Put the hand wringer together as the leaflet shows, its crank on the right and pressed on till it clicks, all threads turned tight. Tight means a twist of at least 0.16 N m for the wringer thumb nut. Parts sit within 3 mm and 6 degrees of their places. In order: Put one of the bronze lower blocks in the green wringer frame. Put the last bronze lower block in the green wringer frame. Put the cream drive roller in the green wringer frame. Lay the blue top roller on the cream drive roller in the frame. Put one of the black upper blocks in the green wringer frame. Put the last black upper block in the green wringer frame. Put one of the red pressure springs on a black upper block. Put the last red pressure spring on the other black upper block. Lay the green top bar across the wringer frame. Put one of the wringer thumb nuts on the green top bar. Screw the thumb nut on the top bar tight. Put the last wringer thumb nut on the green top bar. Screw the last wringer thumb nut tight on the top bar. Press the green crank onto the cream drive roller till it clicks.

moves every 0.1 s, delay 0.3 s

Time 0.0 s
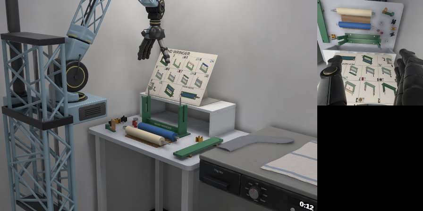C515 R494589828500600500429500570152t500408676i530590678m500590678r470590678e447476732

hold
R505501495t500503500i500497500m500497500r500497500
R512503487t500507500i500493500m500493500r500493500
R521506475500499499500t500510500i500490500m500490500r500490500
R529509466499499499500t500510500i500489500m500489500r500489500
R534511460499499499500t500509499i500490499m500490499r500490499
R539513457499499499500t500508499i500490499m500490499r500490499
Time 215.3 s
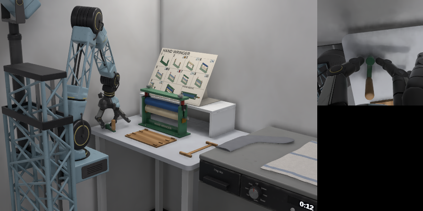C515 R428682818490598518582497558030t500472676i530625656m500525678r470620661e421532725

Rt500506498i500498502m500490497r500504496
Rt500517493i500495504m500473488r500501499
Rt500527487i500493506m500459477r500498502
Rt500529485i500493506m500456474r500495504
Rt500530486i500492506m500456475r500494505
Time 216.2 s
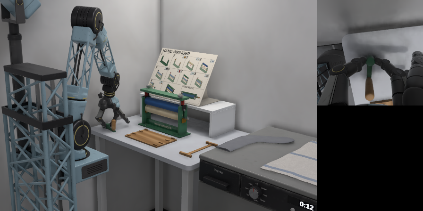C515 R428682818490598518582497558019t500478675i530615665m500520678r470614666e421532725

R502493497499492499500t500513496i500492505m500478491r500499500
R504496494499485499500i500492505r500502499
R507498491498478498500t500515494i500494503m500476490r500500499
R509497488498472498500t500519492i500498501m500471487r500498501
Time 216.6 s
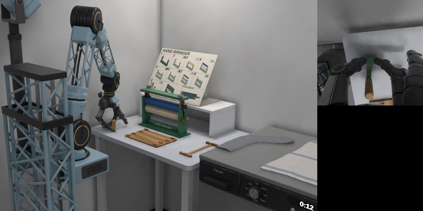C515 R428680817490598518580497560020t500477675i530606671m500520678r470604673e421532724

R509496487498468499500t500522491m500467484r500499501
R509497486498467499500t500524489i500499500m500463481r500496502
R509497486499467500500t500527488i500499500m500459478r500498501
R509497486499468501500t500529486i500498500m500456474r500502499
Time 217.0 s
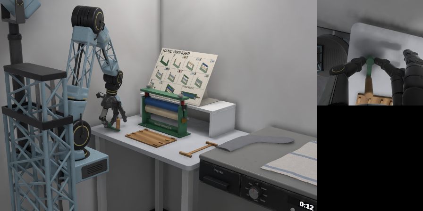C515 R431679813487598512554497584019t500477675i530600675m500520678r470603673e422532722

R510497487499468501500i500497501r500500499
R510497487499468502500i500496502r500500499
R508499488500471502500r500501499
R507503490500477502500i500498501r500497501
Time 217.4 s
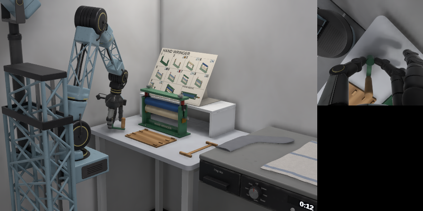C515 R435678807483598503509498600019t500478675i530598675m500520678r470604673e426532721

R504506494500485501500r500495503
R502510497500493501500
R500509499499498500500
R500507500t500527487m500457476
